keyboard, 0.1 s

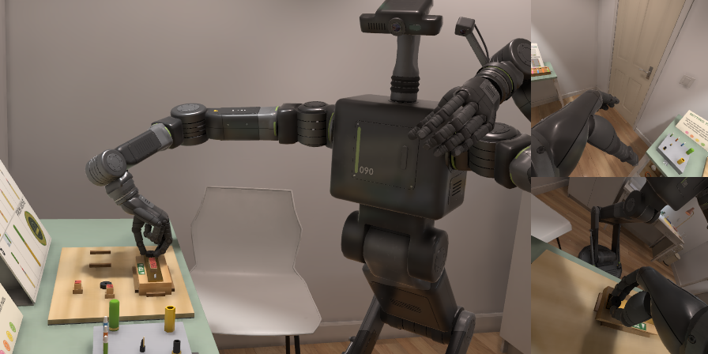R -238 477 1354, 0 100 1, 100 0 7, 17, tips 15 29 124, 25 61 126, 6 61 125, -10 43 55, -22 42 51. L 243 109 906, -73 68 1, 10 10 99, 96, tips 15 12 123, 21 -106 124, 4 -106 125, -13 -107 122, -28 -104 102. Camera 1320, 1 21 98, 100 -7 0

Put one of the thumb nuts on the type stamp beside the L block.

R> s1 e11 x15 L> w1
